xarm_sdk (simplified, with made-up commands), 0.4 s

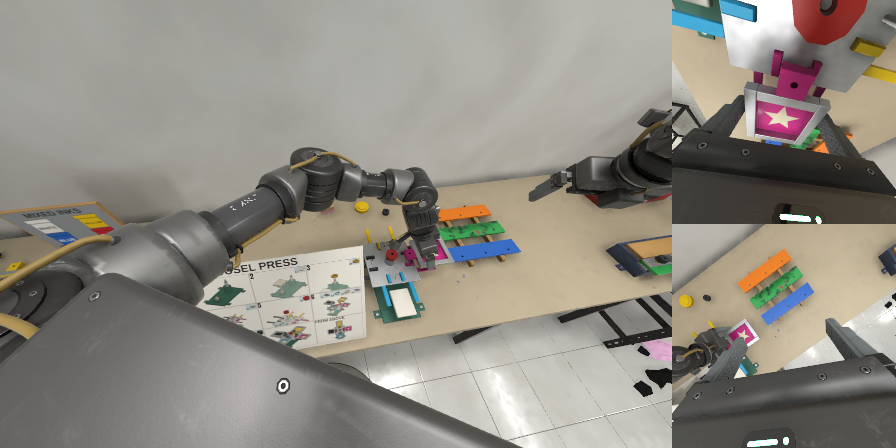R 580 -305 404, 45 -4 -89, 10 -99 9, 110. L 571 -109 106, 16 -31 -94, 87 48 -1, 99. Base. Head 20 52. Camera 121 25 724, 58 21 -78, 34 -94 0
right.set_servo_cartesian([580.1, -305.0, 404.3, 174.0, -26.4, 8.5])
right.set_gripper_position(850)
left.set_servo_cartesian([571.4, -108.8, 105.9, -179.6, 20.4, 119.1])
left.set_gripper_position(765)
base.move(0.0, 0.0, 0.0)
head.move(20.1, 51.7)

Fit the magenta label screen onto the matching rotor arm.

right.set_servo_cartesian([580.0, -305.0, 404.3, 174.0, -26.5, 8.5])
left.set_servo_cartesian([571.7, -108.9, 94.2, -179.6, 20.5, 119.1])
left.set_gripper_position(689)
head.move(19.9, 51.7)
